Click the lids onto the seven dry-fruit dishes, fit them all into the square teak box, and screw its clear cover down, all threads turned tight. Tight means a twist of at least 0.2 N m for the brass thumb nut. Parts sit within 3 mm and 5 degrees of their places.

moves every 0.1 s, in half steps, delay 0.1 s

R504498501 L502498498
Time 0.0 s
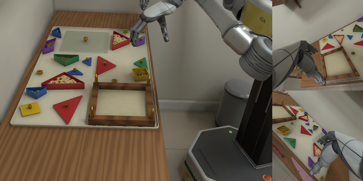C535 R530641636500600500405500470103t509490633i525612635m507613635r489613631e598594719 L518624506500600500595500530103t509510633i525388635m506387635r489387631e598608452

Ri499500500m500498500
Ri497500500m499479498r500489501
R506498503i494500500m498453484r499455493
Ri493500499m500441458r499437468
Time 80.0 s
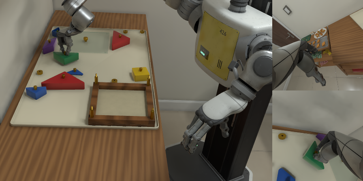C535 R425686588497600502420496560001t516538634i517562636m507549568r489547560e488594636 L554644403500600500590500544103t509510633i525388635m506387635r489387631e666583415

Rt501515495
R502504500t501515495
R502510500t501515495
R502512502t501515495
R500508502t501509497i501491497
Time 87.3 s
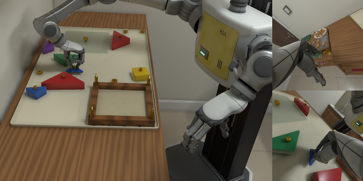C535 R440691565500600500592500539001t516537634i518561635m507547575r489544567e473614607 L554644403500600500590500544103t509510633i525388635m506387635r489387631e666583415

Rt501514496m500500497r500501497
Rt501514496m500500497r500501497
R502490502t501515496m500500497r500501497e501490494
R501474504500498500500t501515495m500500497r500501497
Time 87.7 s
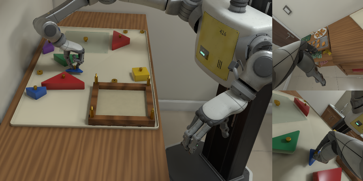C535 R440691565501600500592499539001t516537634i517561635m507548572r489544563e473613607 L554644403500600500590500544103t509510633i525388635m506387635r489387631e666583415

R498460510500494502500t501515495m500500497
R492450523500488500500t501515495m500501497r500501499
R486448538500480500500t501514496r500501499
R479458553500470500500t501514496
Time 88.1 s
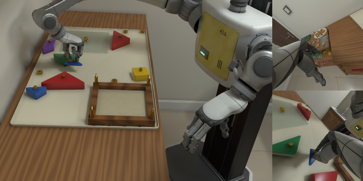C535 R438682569500600500589500546001t516537634i517561635m507548568r489546561e474608608 L554644403500600500590500544103t509510633i525388635m506387635r489387631e666583415

R476468563502464500500t501514495
R475480567502464500500t501515495
R475488567502464500500t501515495
R475492567502462500500t501514496
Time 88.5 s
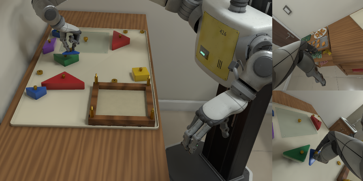C535 R433676582500600500574500567002t516537634i517561635m507549568r489546560e476602613 L554644403500600500590500544103t509510633i525388635m506387635r489387631e666583415

R475496567502462500500t501514496
R473498566502464502500t501514496
R473498566504464503500t501515495
R475498567504462501500t501515495
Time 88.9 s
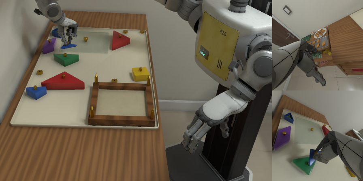C535 R426675596500600501553500585002t516537634i517561635m507549568r489546560e479599619 L554644403500600500590500544103t509510633i525388635m506387635r489387631e666583415

R475498567502462500500t501515495
R475500565502462500500t501514496e516486529
R473500566502462502500t501514496e516486529
R473498566502464502500t501514495
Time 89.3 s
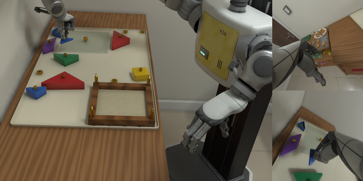C535 R420675611500600502526498597002t516537634i517561635m507549568r489546560e482597627 L554644403500600500590500544103t509510633i525388635m506387635r489387631e666583415

R475498567502464500500t501515495
R475498567502462500500t501515495
R475498565502462502500t501514496
R473498565502464502500t501514496
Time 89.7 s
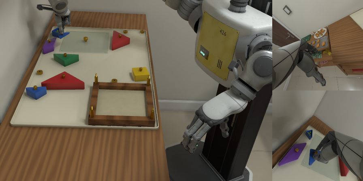C535 R414675625499600503498497600002t516537634i517561635m507549568r489546560e486595635 L554644403500600500590500544103t509510633i525388635m506387635r489387631e666583415

R473498566502464500500t501514496
R475500567502462500500t501515495
R475500567502462502500t501515495
R475500567500464502500t501514495
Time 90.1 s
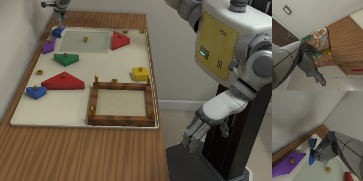C535 R408676640499600504471496596002t516537634i517561635m507549568r489546560e492595644 L554644403500600500590500544103t509510633i525388635m506387635r489387631e666583415

R475500565500464500500t501514495
R473502565502462500500t501514496
R474508563502464502500t501514496
R479512555500468502500t501514496
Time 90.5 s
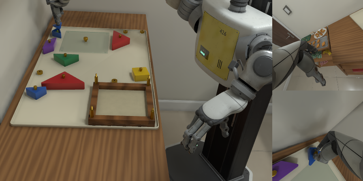C535 R402676654499600504445496584002t516537634i517561635m507549568r489546560e496597651 L554644404500600500590500544103t509510633i525388635m506387635r489387631e666584415

R483514544500474502500t501515496
R489516529500484502500t501515496
R496516513502492502500t501515495
R500508502t501514495
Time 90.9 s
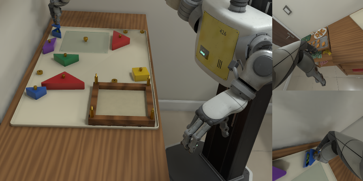C535 R399680663498600504433496574002t516537635i517561635m507549568r489546560e498601655 L554644404500600500590500544103t509510633i525388635m506387635r489387631e666584415

Rt501514495
Rt501514495
R504498501t501514496
Rt501514496
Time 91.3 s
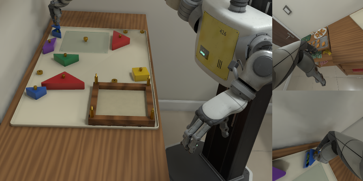C535 R398681663497600505432495573002t516537634i517561635m507549568r489546560e498601655 L554644404500600500590500544103t509510633i525388635m506387635r489387631e666584415

Rt501514496
R502496498t501515495
R503496496t501515495
Rt501515495
Rt501514496
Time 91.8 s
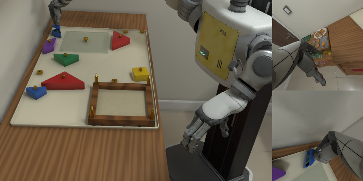C535 R399681663497600505432495573002t516537634i517561635m507549568r489546560e498601655 L554644404500600500590500544103t509510633i525388635m506387635r489387631e666584415

Rt501514496
Rt501514496
R504502501498500500500t501515495
R504508501498498500500t501515495
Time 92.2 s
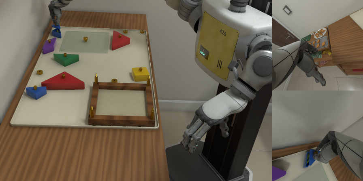C535 R399681662497600505432495573002t516537634i517561635m507549568r489546560e498601655 L554644404500600500590500544103t509510633i525388635m506387635r489387631e666584415

R502510500t501514495
R502510498498498500500t501514495
R502512498498498500500t501514496
R502516500t501514496e491502490
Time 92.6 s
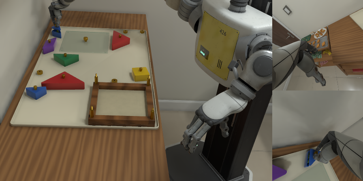C535 R399684662498600503431496573002t516537634i517561635m507549568r489546560e498602655 L554644404500600500590500544103t509510633i525388635m506387635r489387631e666584415

R502516500t501514496
R502516498t501515496
R504518501t501515495
R504518501t501514496
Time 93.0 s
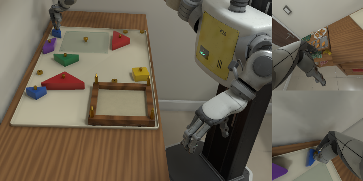C535 R399688662498600503431496572002t516537634i517561635m507549568r489546560e497603654 L554644404500600500590500544103t509510633i525388635m506387635r489387631e666584415

R502524500t501514496
R502530500t501513496
R502530500t501514496
Rt501513496
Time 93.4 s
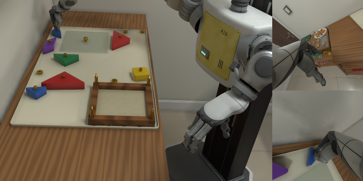C535 R399688662497600503431496572001t517538634i517562636m507549568r489546560e496604654 L555644403500600500590500544103t509510633i525388635m506387635r489387631e666584414

R500522502t501513496
R500512502t501513496
R502502502t501513496
R502490502t501513496
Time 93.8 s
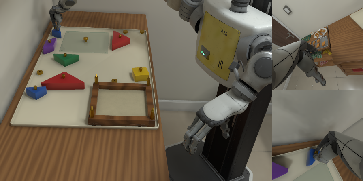C535 R399688662498600503431496572001t517538634i517562636m507549568r489546560e496604654 L554644403500600500590500544103t509510633i525388635m506387635r489387631e666584414

R502482500t501514496
R502478500t501514496
R504482501t501515495
Rt501515495
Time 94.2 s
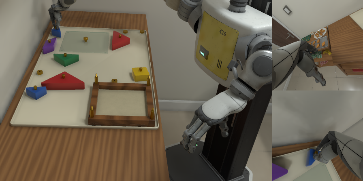C535 R398686662498600503431497572002t516537634i517561636m507549567r489546560e497602654 L554644404500600500590500544103t509510633i525388635m506387635r489387631e666584415

Rt501515495
R502496498t501515495
Rt501515495
Rt501515495
